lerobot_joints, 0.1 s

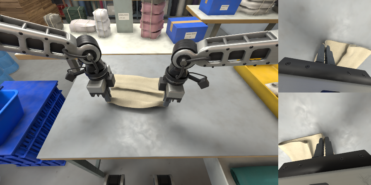R joints 96 36 -108 110 -89 72 -12, 399 -105 783, 0 6 -100, -100 7 0, 6. L joints 108 34 -122 107 -80 61 -27, 419 124 786, 1 -7 -100, 100 -6 1, 4. Torso joints 290. Base. Head 0 49. Camera 118 0 1160, 66 0 -75, 0 -100 0
{"right_j1.pos": 96.4, "right_j2.pos": 35.5, "right_j3.pos": -107.6, "right_j4.pos": 110.2, "right_j5.pos": -88.9, "right_j6.pos": 71.8, "right_j7.pos": -12.5, "right_grip.pos": 5, "left_j1.pos": 107.9, "left_j2.pos": 33.5, "left_j3.pos": -122.1, "left_j4.pos": 107.1, "left_j5.pos": -80.1, "left_j6.pos": 61.4, "left_j7.pos": -26.8, "left_grip.pos": 4, "t1.pos": 289.6, "forward.pos": 0.0, "left.pos": 0.0, "turn_left.pos": 0.0, "pan.pos": 0.0, "tilt.pos": 48.7}

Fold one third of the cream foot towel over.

{"right_j1.pos": 98.5, "right_j2.pos": 34.8, "right_j3.pos": -104.8, "right_j4.pos": 105.0, "right_j5.pos": -84.2, "right_j6.pos": 75.1, "right_j7.pos": -18.0, "right_grip.pos": 7, "left_j1.pos": 109.4, "left_j2.pos": 33.4, "left_j3.pos": -119.0, "left_j4.pos": 102.0, "left_j5.pos": -74.7, "left_j6.pos": 65.7, "left_j7.pos": -32.1, "left_grip.pos": 1, "t1.pos": 289.8, "forward.pos": -0.3, "left.pos": 0.0, "turn_left.pos": 0.0, "pan.pos": 0.0, "tilt.pos": 48.6}
